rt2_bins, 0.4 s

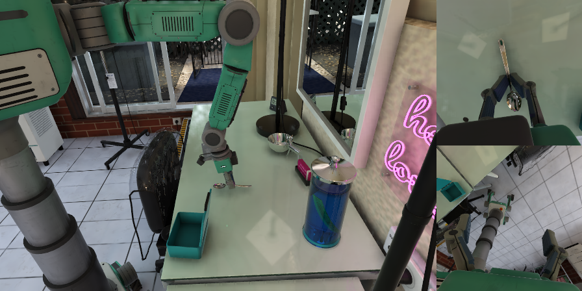R 387 -103 495, 0 0 -100, 0 -100 0, 116. L 232 543 33, 14 15 -98, 73 -68 0, 6. Base. Camera 786 36 657, -66 55 -52, 67 74 -7

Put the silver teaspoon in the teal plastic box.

0 128 128 128 128 128 128 0 124 111 173 128 127 111 255 128 128 128
